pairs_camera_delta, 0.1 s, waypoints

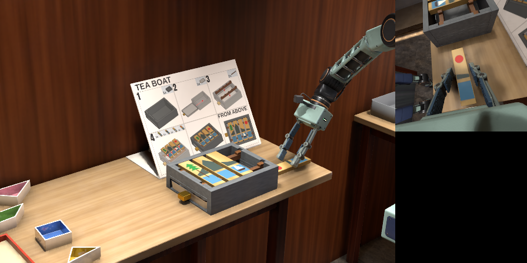R 288 80 2065, -50 87 -4, -63 -33 71, 48. Base. Camera 943, 1 -91 -40

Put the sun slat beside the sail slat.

position x=+0 y=+3 z=+1 rotation rx=+0.3 ry=+0.4 rz=+0.2 | base forward=+0 left=+0 turn_left=+0.0
